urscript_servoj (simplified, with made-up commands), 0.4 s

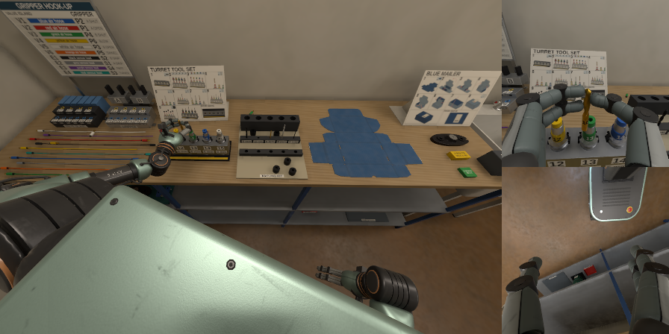R joints -36 10 135 8 -98 -83, 226 -254 48, 1 0 -100, 1 100 0, 126, tips 0 -75 146, 12 74 147, -12 74 147. L joints -36 64 109 -61 -44 -144, 502 547 237, 94 34 -5, 34 -94 0, 6, tips 0 15 130, 12 -9 130, -12 -9 130. Torso joints 869. Base. Head 24 57. Camera 115 37 737, 50 22 -84, 41 -91 0
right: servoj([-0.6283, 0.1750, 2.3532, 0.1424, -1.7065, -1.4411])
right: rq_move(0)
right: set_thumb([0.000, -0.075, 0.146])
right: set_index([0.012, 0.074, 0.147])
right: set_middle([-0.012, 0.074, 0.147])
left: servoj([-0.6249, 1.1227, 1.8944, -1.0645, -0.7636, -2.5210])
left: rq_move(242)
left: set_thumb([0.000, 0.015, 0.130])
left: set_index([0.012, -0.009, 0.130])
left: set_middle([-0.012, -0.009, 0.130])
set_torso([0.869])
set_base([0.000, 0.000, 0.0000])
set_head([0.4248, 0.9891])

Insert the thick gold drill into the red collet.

right: servoj([-0.6260, 0.2079, 2.3457, 0.1730, -1.6983, -1.4187])
left: servoj([-0.6172, 1.1119, 1.9071, -1.0510, -0.7615, -2.5491])
left: rq_move(255)
left: set_thumb([0.000, 0.012, 0.129])
left: set_index([0.012, -0.006, 0.130])
left: set_middle([-0.012, -0.007, 0.129])
set_base([-0.017, 0.067, 0.0573])
set_head([0.4231, 0.9891])
